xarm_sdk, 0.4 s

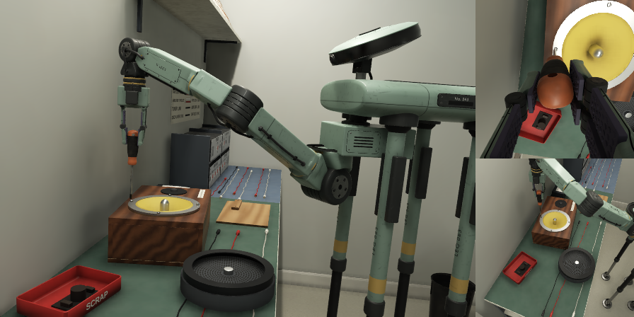R 790 -70 322, 0 0 -100, -100 1 0, 31. Base. Camera 615 1114 462, -11 -98 -15, -99 10 7
arm.set_servo_cartesian([790.3, -69.6, 322.2, -179.8, -0.1, -90.4])
arm.set_gripper_position(221)
base.move(0.0, 0.0, 0.0)

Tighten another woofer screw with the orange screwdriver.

arm.set_servo_cartesian([793.8, -67.5, 322.1, -179.9, -0.1, -35.5])
arm.set_gripper_position(0)
